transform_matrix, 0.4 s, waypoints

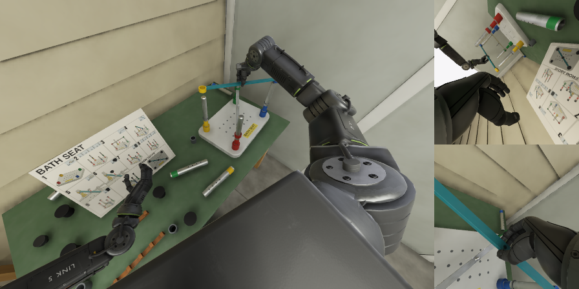R 614 -449 308, -1 -1 -100, 97 -23 0, 13, tips 13 26 104, 20 51 105, 5 51 105, -9 36 47, -18 35 42. L 438 112 236, 99 13 4, -13 99 2, 42, tips 13 -12 104, 18 -67 105, 4 -67 105, -10 -67 102, -23 -68 92. Base. Camera 116 -36 712, 49 -28 -82, -49 -87 0
right matrix: 0.227 0.974 -0.005 0.614 0.974 -0.227 -0.010 -0.449 -0.011 -0.003 -1.000 0.308; gripper: 0.013; thumb: 0.013 0.026 0.104; index: 0.020 0.051 0.105; middle: 0.005 0.051 0.105; ring: -0.009 0.036 0.047; little: -0.018 0.035 0.042
left matrix: 0.035 -0.135 0.990 0.438 0.023 0.991 0.134 0.112 -0.999 0.018 0.037 0.236; gripper: 0.042; thumb: 0.013 -0.012 0.104; index: 0.018 -0.067 0.105; middle: 0.004 -0.067 0.105; ring: -0.010 -0.067 0.102; little: -0.023 -0.068 0.092
base: 0.000 0.000 0.000

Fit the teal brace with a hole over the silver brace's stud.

right matrix: 0.196 0.981 0.007 0.614 0.979 -0.195 -0.052 -0.449 -0.050 0.017 -0.999 0.307; gripper: 0.000; thumb: 0.015 0.043 0.098; index: 0.018 0.042 0.102; middle: 0.004 0.044 0.102; ring: -0.009 0.035 0.047
left matrix: 0.034 -0.135 0.990 0.437 0.023 0.991 0.134 0.112 -0.999 0.018 0.037 0.236; gripper: 0.043; ring: -0.010 -0.068 0.102; little: -0.023 -0.069 0.092
